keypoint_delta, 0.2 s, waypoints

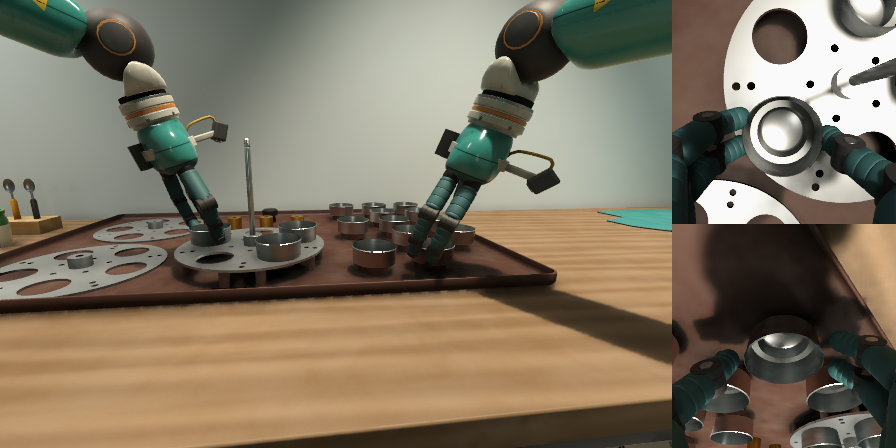R 127 110 379, -31 93 19, -52 0 -85, 65, tips 0 -42 146, 12 40 147, -12 40 147. L -182 102 426, 27 94 20, 61 -1 -79, 48, tips 0 33 145, 12 -32 146, -12 -32 147. Base. Head 27 13. Camera 151, 0 22 97, 100 0 0

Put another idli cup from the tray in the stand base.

R501502501490500483510500517t500512500i500488500m500488500 L500500500491500512509500489t500499500i500501500m500501500 B500500500 E500500
